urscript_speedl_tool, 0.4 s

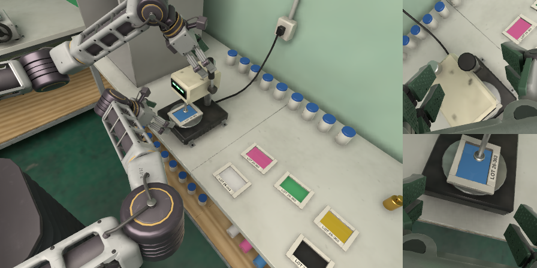R -116 663 585, 52 72 45, 64 2 -77, 111. L 32 435 629, 58 79 20, 22 8 -97, 89. Camera 778, 4 79 61, 100 -5 0

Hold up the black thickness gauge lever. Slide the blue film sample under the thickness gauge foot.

speedl(in_tool([-0.028, 0.000, -0.076, 0.00, 0.00, 0.00]), a=5) # right
rq_move(2) # right
speedl(in_tool([0.000, -0.002, -0.143, -0.01, 0.01, 0.01]), a=5) # left
rq_move(4) # left
